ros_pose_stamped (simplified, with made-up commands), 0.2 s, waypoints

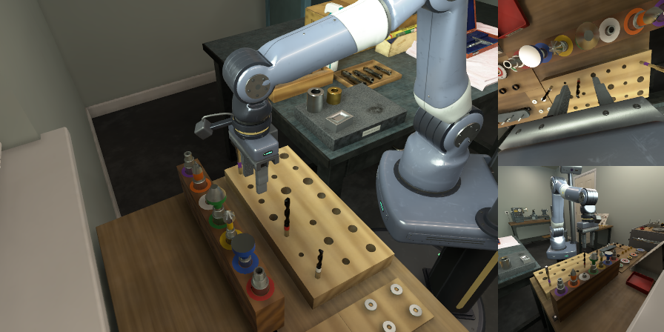R 480 237 1024, 1 0 -100, 59 -81 0, 46. Base. Camera 387 722 1506, 15 -73 -67, -99 -15 -6
pose: {position: {x: 0.4796, y: 0.2373, z: 1.0244}, orientation: {x: -0.951, y: -0.308, z: -0.006, w: 0.001}}
gripper: {position: 0.0457}
base: {forward: 0.0000, left: 0.0000, turn_left: 0.000}

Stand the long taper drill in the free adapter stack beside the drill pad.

pose: {position: {x: 0.4388, y: 0.2285, z: 1.0052}, orientation: {x: -0.951, y: -0.308, z: -0.004, w: 0.001}}
gripper: {position: 0.0241}
base: {forward: 0.0001, left: 0.0002, turn_left: 0.000}
